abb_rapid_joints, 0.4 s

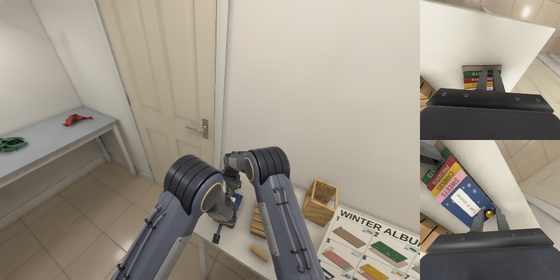R joints -22 66 -23 72 2 48 71, 579 -103 36, 0 0 -100, 88 48 0, 27. L joints -50 65 -16 104 -60 19 71, 439 -48 20, 36 5 -93, 41 89 20, 12. Torso joints 567. Base. Camera 60 -1 774, 79 0 -61, 0 -100 0
T_ROB_R: MoveAbsJ [-21.8,65.7,-23.4,71.7,1.9,48.3,71.0], vmax, fine, tool0;
T_ROB_R: g_MoveTo 26.7;
T_ROB_L: MoveAbsJ [-49.6,65.2,-15.8,104.3,-59.6,19.4,70.7], vmax, fine, tool0;
T_ROB_L: g_MoveTo 11.7;
Set_torso [566.9];
Set_base [0.0,0.0,0.0];

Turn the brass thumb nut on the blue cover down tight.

T_ROB_R: MoveAbsJ [-15.5,63.8,-11.9,71.7,-12.2,49.0,27.6], vmax, fine, tool0;
T_ROB_L: MoveAbsJ [-49.5,65.4,-15.8,104.2,-59.6,19.4,70.7], vmax, fine, tool0;
T_ROB_L: g_MoveTo 11.8;
Set_base [0.0,0.1,0.0];
